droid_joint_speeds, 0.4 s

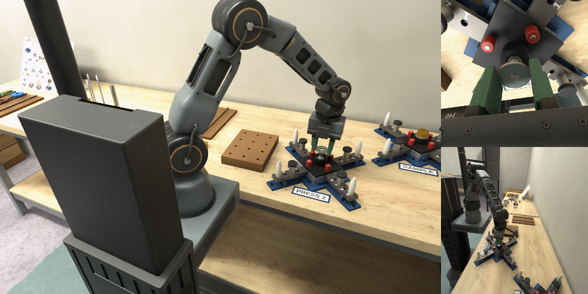R joints 43 24 108 1 48 -42, 376 -297 964, 0 1 -100, -3 -100 -1, 36. Torso joints 515. Base. Camera -430 -374 1465, 74 40 -54, 45 -89 -5

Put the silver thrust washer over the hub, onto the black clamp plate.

[0.00, 0.02, 0.01, 0.00, -0.03, 0.00, 0.68, 0.000, 0.000, 0.000, 0.000]
